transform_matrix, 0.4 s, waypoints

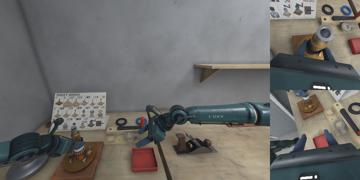R 419 -146 190, 32 64 -70, 89 -45 0, 62. L 537 150 136, 58 -40 -71, -56 -83 1, 51. Base. Head -18 19. Camera 118 -28 542, 90 -28 -33, -30 -95 0
right matrix: 0.316 0.894 0.318 0.419 0.628 -0.448 0.637 -0.146 0.712 -0.001 -0.703 0.190; gripper: 0.062
left matrix: 0.592 -0.564 0.575 0.537 -0.395 -0.825 -0.403 0.150 0.702 0.011 -0.712 0.136; gripper: 0.051
base: 0.000 0.000 0.000
head: -0.306 0.340

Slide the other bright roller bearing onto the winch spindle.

right matrix: 0.316 0.894 0.317 0.420 0.628 -0.448 0.637 -0.146 0.711 -0.002 -0.703 0.190
left matrix: 0.590 -0.565 0.577 0.538 -0.401 -0.825 -0.398 0.151 0.701 0.003 -0.713 0.133; gripper: 0.062
